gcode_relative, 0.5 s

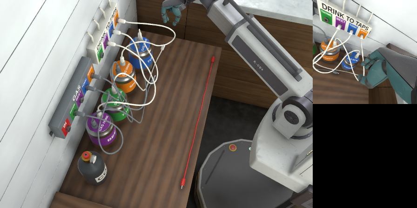R 677 -149 1123, -9 13 -99, 99 -6 -9, 27, tips 15 27 122, 23 68 123, 6 69 123, -9 31 78, -18 32 70. Base. Camera 205 732 2155, 26 -42 -87, -85 -53 0

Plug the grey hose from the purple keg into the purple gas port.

G91 G1 X-1.3 Y2.6 Z1.2 A-0.3 B-0.1 C0.0 S26.8
M100 (base) -21.3 69.5 0.1
